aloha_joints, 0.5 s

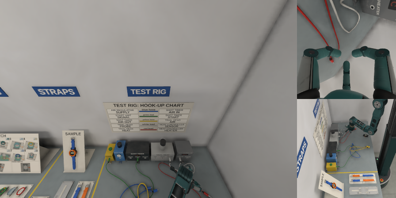R joints 36 1 106 0 -99 39, 371 -287 880, 25 -68 -69, 11 -68 72, 30, tips 0 -24 137, 21 12 137, -20 12 137. Torso joints 753. Base. Head 0 33. Camera 119 0 1668, 84 0 -55, 0 -100 0
[0.633, 0.013, 1.855, 0.002, -1.725, 0.684, 0.21, 0.000, -0.024, 0.137, 0.021, 0.012, 0.137, -0.020, 0.012, 0.137, 0.753, 0.000, 0.000, 0.000, -0.001, 0.579]

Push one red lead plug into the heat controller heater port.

[0.666, 0.108, 1.724, -0.017, -1.707, 1.029, 0.21, 0.000, -0.024, 0.137, 0.021, 0.012, 0.136, -0.021, 0.012, 0.137, 0.753, 0.000, 0.000, 0.000, -0.001, 0.579]
